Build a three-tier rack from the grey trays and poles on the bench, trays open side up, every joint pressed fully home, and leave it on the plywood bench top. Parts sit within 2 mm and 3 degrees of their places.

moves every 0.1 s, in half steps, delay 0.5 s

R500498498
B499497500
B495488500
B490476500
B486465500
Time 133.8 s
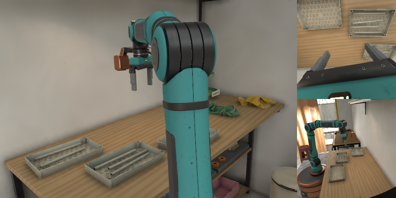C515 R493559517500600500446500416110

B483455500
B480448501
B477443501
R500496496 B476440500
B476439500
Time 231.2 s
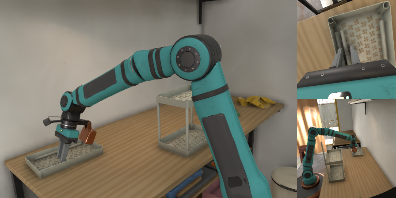C515 R408622481474594476433500574024

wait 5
R496500504
R491506507
R493512508
R498512506
R498506504
R493500508
R489500513
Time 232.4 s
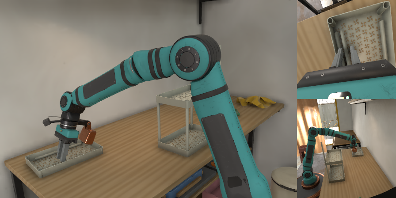C515 R408622482474594476433500574024

R487500515
R489500513
R491498511
R495492508
R500484502
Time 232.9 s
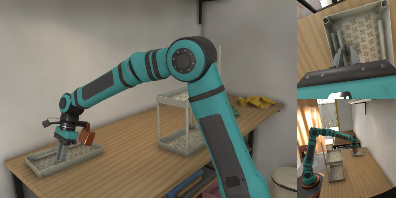C515 R406624484474594476433501574024

R515482485
R526486470
R524492472
R513496485
hold
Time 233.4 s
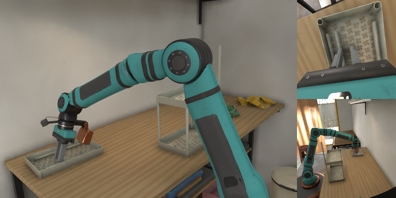C515 R404624486474594476433501574024

hold
hold
hold
hold
hold
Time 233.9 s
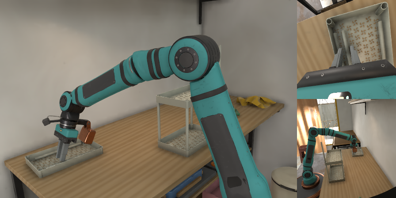C515 R407622482474594476433500574024

R502502500502500500497
R500506500
R500510500
R500512500
R502514500
R502516500
R502512500
hold
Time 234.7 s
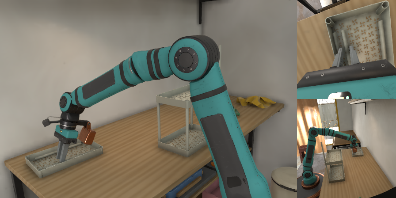C515 R407624482474594477433500574021

hold
R502496498500500500479
hold
hold
hold
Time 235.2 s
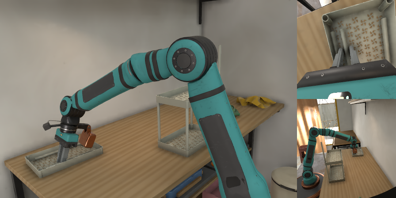C515 R407627482474594477433500574021

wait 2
R500480500
R502458500
R508428503
R519408509502502496500
R548410526507502490500
R577424544513500485500
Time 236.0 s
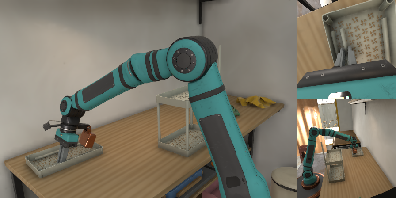C515 R407627482474594477433500574011

R598440555517500481500
R606446562518500477500
R608448562518502477500
R608450564520502477500
R610450562520502477500
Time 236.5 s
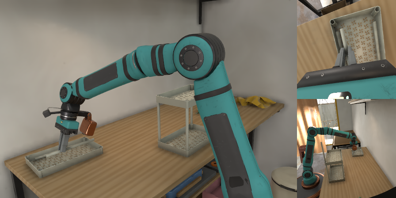C515 R413610485477595480434500575011

R610450562520500475500
R610448562520500475500
R608450562520500475500
R610448562520502477500
R610448562520502477500
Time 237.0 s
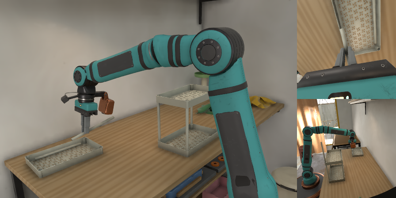C515 R434599498491599492434500576011

R610448562520502477500
R608448560518500475500
R608448562518500475500
R608448562520502475500
R610446562520502477500
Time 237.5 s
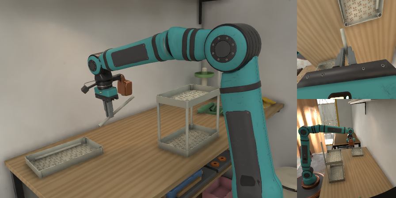C515 R461587514511599508435501576011

R608446560520502477500
R608446560520500477500
R608446560520500475500
R608444560520500475500
R608444560520502475500
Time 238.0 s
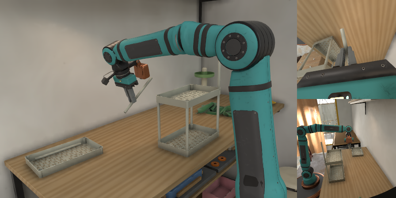C515 R486575528528593522436501577011

R608444560520502477500
R608444560520500477500
R608444560520500477500
R606444560520500475500
R602446557520502477500
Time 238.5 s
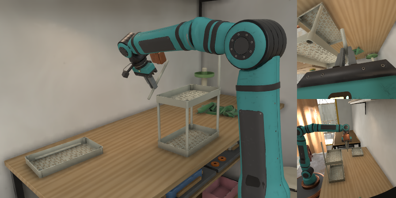C515 R511562542544583535437501578011

R596454555518500479500
R583476548513500483500
R567502539511500487500
R546522529
R531528520
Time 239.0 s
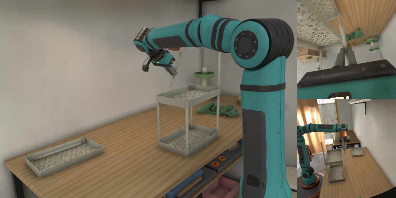C515 R535550557557568545438500578011

R517520509
hold
hold
hold
hold
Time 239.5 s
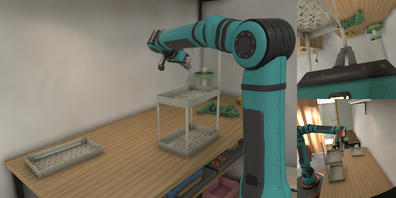C515 R551548566564558550438500579011

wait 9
R509498487
R518502479
R517504481
R511508491
R504508500
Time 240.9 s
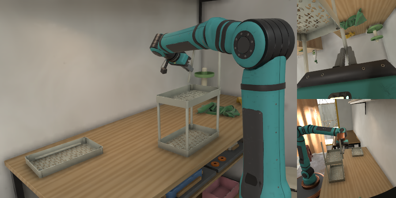C515 R553551568564558551438500579011

R506506502
R508502503500500498500
R506502500502500496500
R500502496509500491500
R493500491513500483500
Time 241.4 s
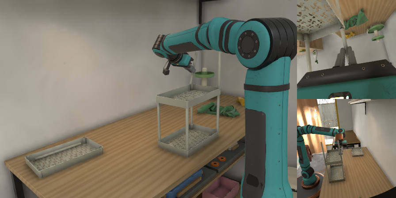C515 R555552565564558551438500579011

R489500487518500477500
R487500487518500477500
R491500491513500485500
R494498494507500492500
hold
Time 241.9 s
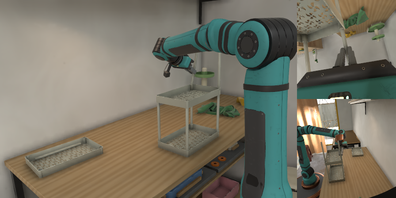C515 R556553566567552553438500579011

hold
hold
hold
R500504496502500496500
R498508494504500494500
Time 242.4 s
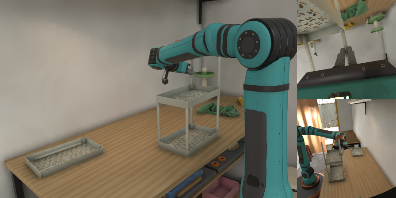C515 R554554564572539557438500579011

R498512494
R498510496502500498500
R500506498
hold
R500502498500500500500
R500500496
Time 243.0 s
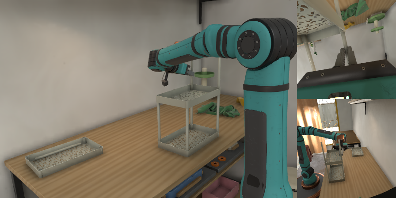C515 R553556564573537557438500579011

R500498496500500498500
R500496496502500498513
hold
hold
hold
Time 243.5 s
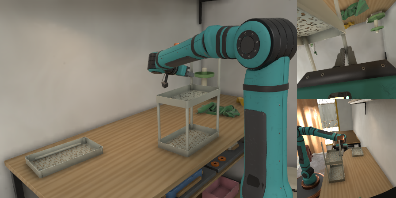C515 R553556564574535558438500579011

hold
hold
hold
hold
hold
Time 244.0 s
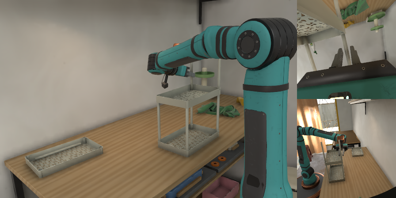C515 R553556564574534558438500579024

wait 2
R487492485
R468486472
R441480454498500502500
R422480442493500508500
R404492435487500517500
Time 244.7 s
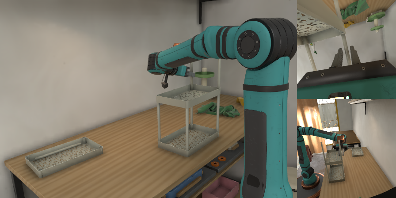C515 R553556564574534558438500579024

R394506434478500526500
R390522436474498532500
R390528438471498534500
R390532438471498534500
R390536438469500536500
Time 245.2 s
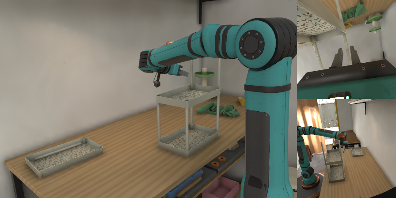C515 R539553554572539557438500578024

R390540438469500536500
R388542436469500536500
R388544436471500536500
R386546436471498536500
R388548436471498536500
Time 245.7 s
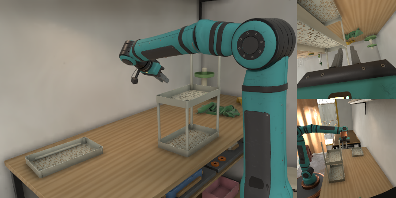C515 R514560540558567546437501578024

R386548436469498536500
R386548436469500536500
R386550436469500536500
R386552436469500536500
R386550436471500536500
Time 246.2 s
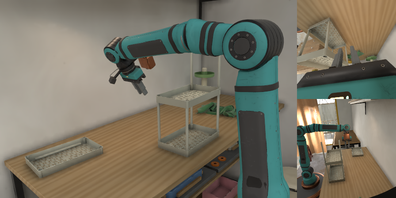C515 R488571525536589529436502577024

R386550436471500538500
R386548436471500538500
R386548436469498538500
R386546436469498536500
R386546438469500536500
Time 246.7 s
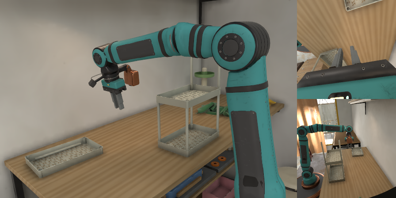C515 R462583511511599507435502576024

R388542438471500536500
R392538438471500536500
R398534443473500534500
R417526454478500526500
R440518468485500519500
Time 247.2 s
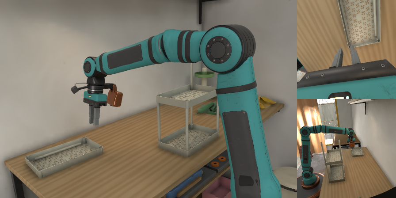C515 R436594496484597483434502575024

R469508482491500511500
R488502493
hold
R500496500500502502500
hold
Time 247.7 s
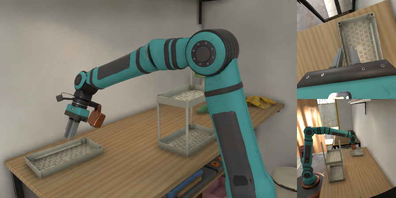C515 R414602484463587466433501574024

hold
hold
hold
R502498500
hold
